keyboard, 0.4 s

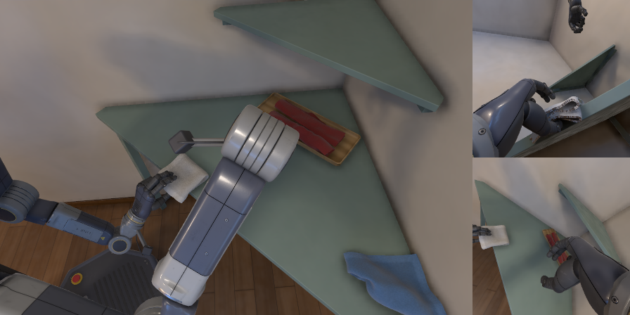R 6 453 328, 0 100 5, 5 -5 100, 42, tips 15 18 124, 24 75 126, 7 76 125, -10 40 66, -22 39 59. L -231 757 462, 71 8 70, -6 100 -6, 49, tips 15 -14 124, 24 -77 125, 6 -78 125, -10 -40 66, -21 -39 60. Base. Camera 776, -4 81 59, 100 5 0

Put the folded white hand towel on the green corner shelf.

L> x13 thumb 0 -4 0 index 0 4 0 middle 0 6 0
